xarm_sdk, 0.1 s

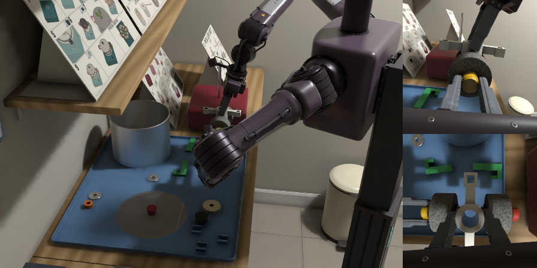R 455 -5 196, 23 20 -95, 46 -88 -7, 41. L 422 81 151, 37 -93 -7, -93 -38 4, 25. Base. Camera -269 1296 1008, 45 -72 -52, -85 -53 1
right.set_servo_cartesian([455.0, -5.3, 195.6, -175.6, -17.5, 26.4])
right.set_gripper_position(318)
left.set_servo_cartesian([422.1, 81.4, 151.4, 147.7, -85.4, -35.7])
left.set_gripper_position(191)
base.move(0.0, 0.0, 0.0)

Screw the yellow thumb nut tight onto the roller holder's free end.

right.set_servo_cartesian([454.8, -5.2, 199.2, -175.5, -17.7, 26.0])
right.set_gripper_position(243)
left.set_servo_cartesian([421.9, 81.8, 151.5, 256.7, -74.1, -145.0])
left.set_gripper_position(154)
base.move(-0.1, 0.0, 0.0)
